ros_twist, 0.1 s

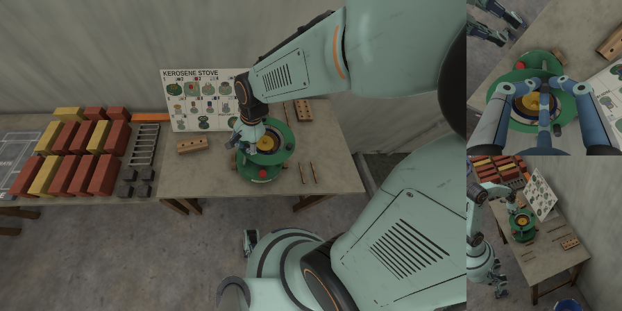R 339 163 239, 0 0 -100, 95 32 0, 17, tips 0 -15 146, 15 9 146, -15 9 146. Base. Head 0 62. Camera 35 210 747, 46 0 -89, 0 -100 0

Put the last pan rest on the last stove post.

twist: {linear: {x: 0.000, y: 0.000, z: 0.000}, angular: {x: 0.00, y: 0.00, z: 0.00}}
gripper: {position: 0.023}
thumb: {thumb_x: 0.000, thumb_y: -0.025, thumb_z: 0.001}
index: {index_x: 0.020, index_y: 0.013, index_z: 0.001}
middle: {middle_x: -0.020, middle_y: 0.012, middle_z: 0.001}
cmd_vel: {linear: {x: 0.000, y: 0.000}, angular: {z: 0.00}}
head: {pan: 0.00, tilt: 0.00}
